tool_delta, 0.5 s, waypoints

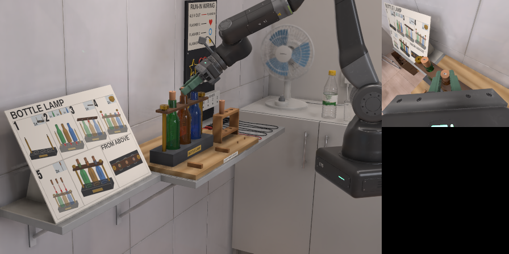R -14 351 1779, -75 64 -15, -20 0 98, 19. Camera 586, 0 26 97, 100 -2 0

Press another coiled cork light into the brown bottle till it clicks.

R501500499500501500481
